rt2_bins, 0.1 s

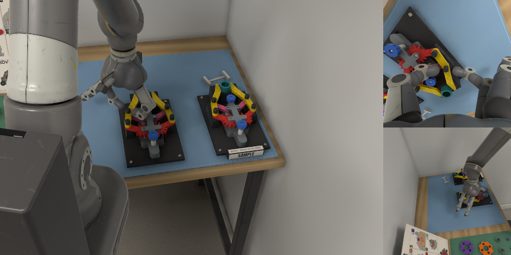R 471 -14 864, -2 0 -100, 39 92 -1, 28, tips 0 -29 160, 30 123 159, 0 22 160, -30 123 159. Base. Camera -345 -258 1658, 70 6 -71, 14 -99 5

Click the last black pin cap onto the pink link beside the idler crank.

0 128 128 141 128 128 128 157 128 129 131 128 128 128 128 135 135 128 128 128 128 128 128
